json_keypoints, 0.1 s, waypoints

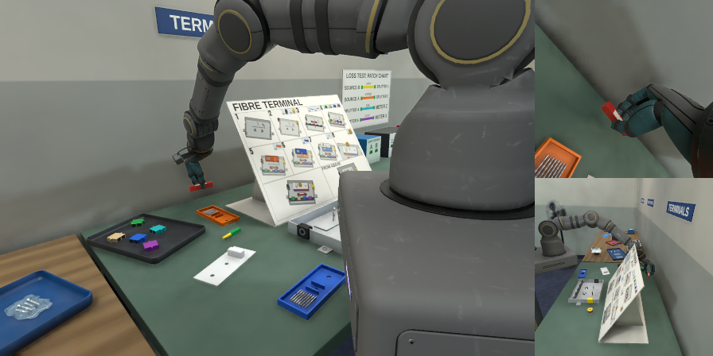R 532 -423 58, -12 -20 -97, 72 -69 5, 6, tips 13 28 104, 20 47 105, 5 47 105. Base. Camera 199 336 292, 18 -95 -27, -98 -17 -5
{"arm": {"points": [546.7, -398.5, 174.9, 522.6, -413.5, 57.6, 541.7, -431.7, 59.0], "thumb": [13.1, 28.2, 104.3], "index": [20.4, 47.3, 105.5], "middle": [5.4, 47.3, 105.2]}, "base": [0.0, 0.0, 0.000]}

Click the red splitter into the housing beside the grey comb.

{"arm": {"points": [547.3, -396.2, 176.2, 525.5, -413.6, 59.0, 540.0, -427.3, 60.1], "thumb": [14.1, 43.1, 99.3], "index": [18.9, 40.4, 103.1], "middle": [4.7, 39.3, 101.3]}, "base": [3.6, 54.9, 0.000]}
